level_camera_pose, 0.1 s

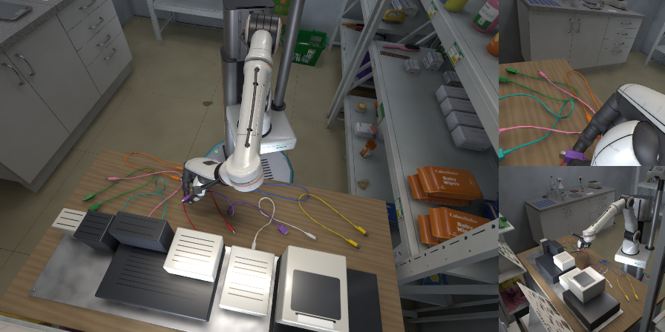R -157 732 378, -33 92 -22, -55 1 84, 0, tips 22 53 176, 23 81 178, 9 64 90, -14 60 80, -31 59 72. Base. Camera 810, 5 82 57, 100 -5 0
R461683344467592478445501584000t500500500i500500500m500500500r500500500l500500500 B500500500

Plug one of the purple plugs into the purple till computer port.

R461681344t501514495i502485495m500499500
